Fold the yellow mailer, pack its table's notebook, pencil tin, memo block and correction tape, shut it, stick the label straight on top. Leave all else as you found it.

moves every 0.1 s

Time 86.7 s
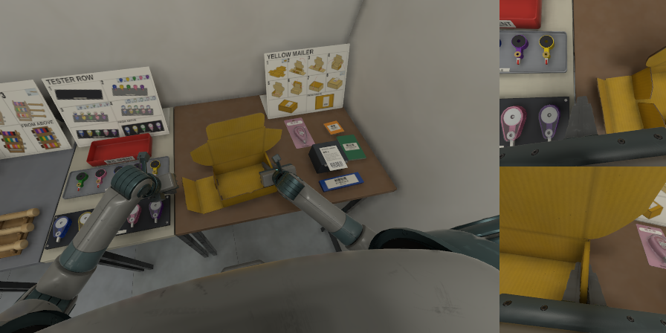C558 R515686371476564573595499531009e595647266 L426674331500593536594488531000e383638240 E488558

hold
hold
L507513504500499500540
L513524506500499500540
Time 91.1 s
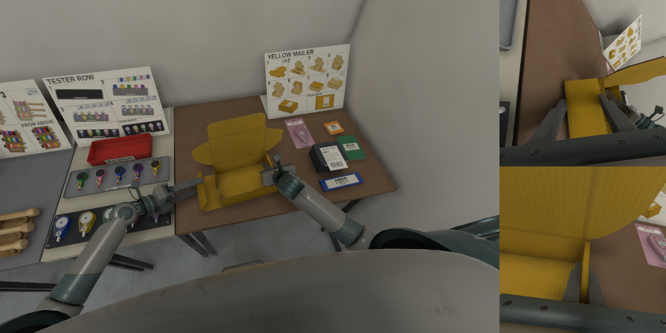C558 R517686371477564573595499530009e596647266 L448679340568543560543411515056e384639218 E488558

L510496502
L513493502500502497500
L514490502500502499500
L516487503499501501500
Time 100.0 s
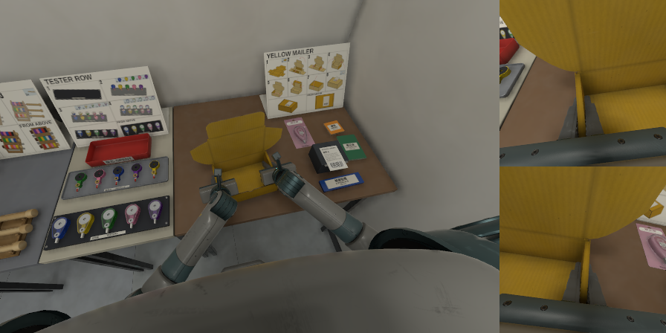C558 R515686371476565572595500531009e595646266 L462686352476566572595500531010e430654235 E488558

L497504499510499503500
R499502498501500500500 L496508498514499504500
L496510498513499504500
hold
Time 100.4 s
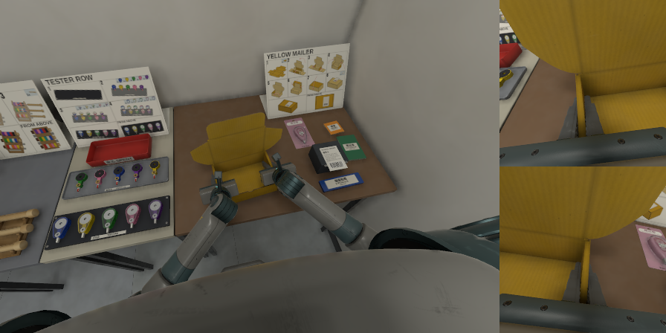C558 R515686371476564573595499532008e595647266 L462685353475561575595499532010e430654234 E488558

L496514496
hold
hold
R499503499502500501500 L496511496510500504520
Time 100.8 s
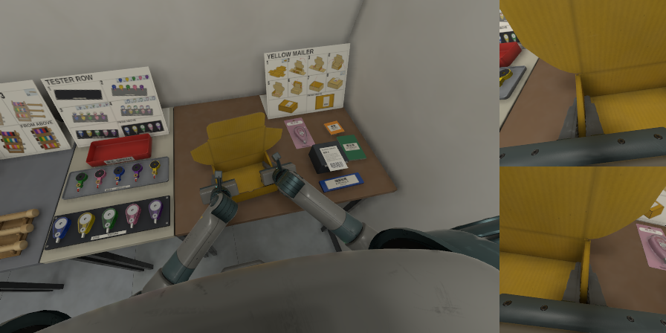C558 R516687371477565572595499532008e595647267 L462685353476562574595499532010e431654234 E488558

R499505499506500502500 L498502497
R500508499511500504500 L500490496
R500509499 L500470494507499503500e499500494
L500450492502499500500e500499502
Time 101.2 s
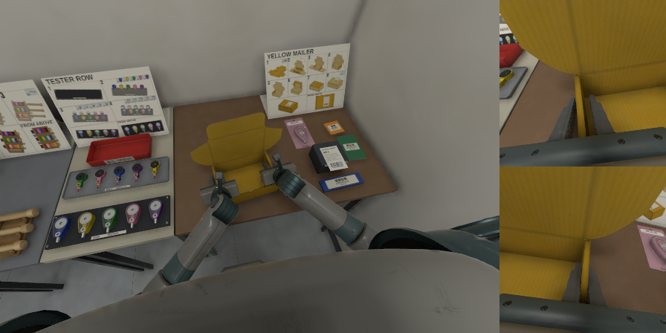C558 R516686371475564572594499533008e596646267 L463683352475561575595500532030e431654233 E488558

L496436490497500494500e497498509
R501510500511502504500 L489435487494501489500e492498511
L471446485496501486500e476497501
L454460483499501486500e458495489
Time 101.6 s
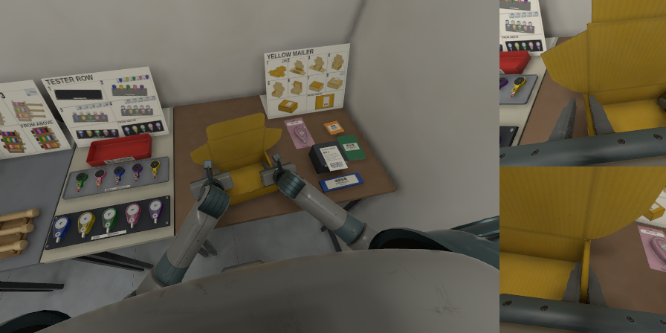C558 R515686371475564573594499534009e596646267 L460665349480566573594493532030e428654235 E488558

L441471486501501486500
L437476493502501488500
L444479514502500491500
L456483533
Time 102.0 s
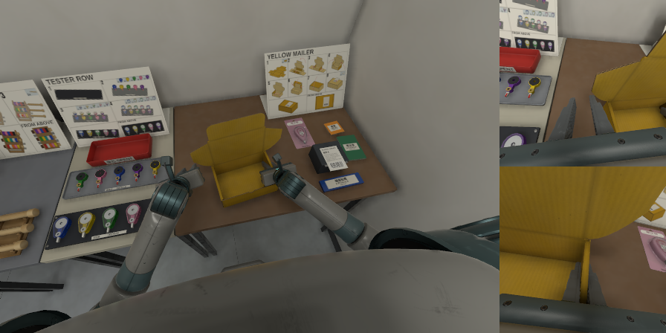C558 R515686371474564573594499534009e597646267 L442657346490567574593479531030e412651231 E488558

L473488535501500498500
hold
hold
hold
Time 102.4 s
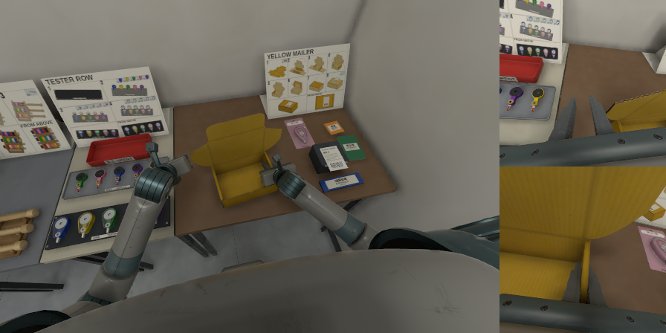C558 R515686370474564573594499534009e597646266 L435654355492567574592477531030e408649238 E488558

hold
hold
hold
hold
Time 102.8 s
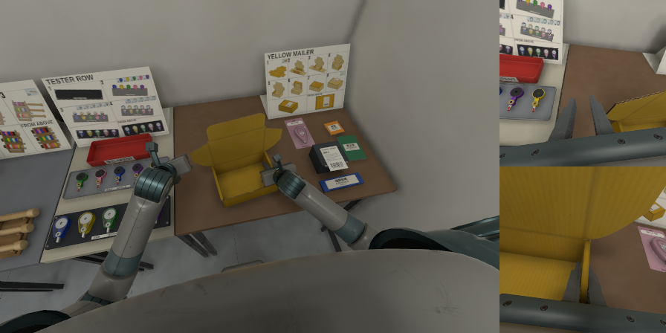C558 R515686371474564573594499534008e597646267 L435654355491566574592477531030e408649238 E488558

L501500499
hold
L500500498
Le496499500
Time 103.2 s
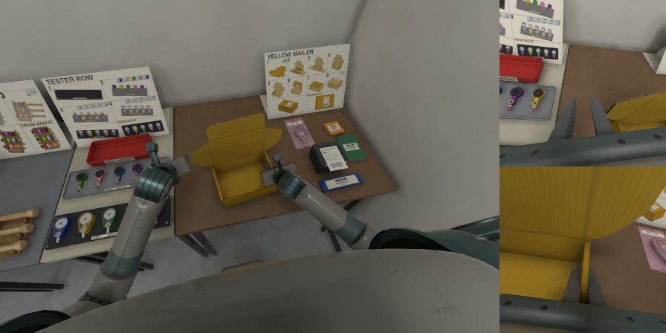C558 R515686371474564573594499534008e597646267 L435654354491566574592477531030e408649238 E488558

hold
hold
hold
hold
L515499504498499499470
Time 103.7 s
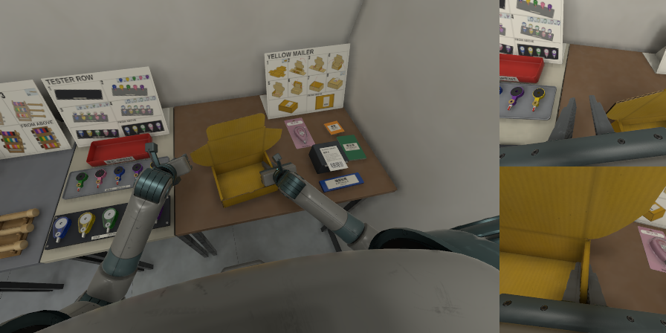C558 R515686371474564573594499534008e597646267 L434654354491566574592477531030e407649238 E488558

L528499507497498499500
L539499499
L542500487
L543500476
